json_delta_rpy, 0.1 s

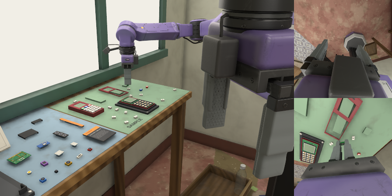R 387 -517 54, 0 -1 -100, -22 -98 1, 13. L 462 362 276, 0 0 -100, 0 -100 0, 94. Base. Camera 640 590 432, -27 -89 -37, -96 29 1

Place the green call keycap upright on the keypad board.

{"right": {"position": {"x": 1.8, "y": 23.5, "z": 0.3}, "rotation": {"roll": 0.0, "pitch": 0.1, "yaw": -5.1}, "grip": 0.11}}
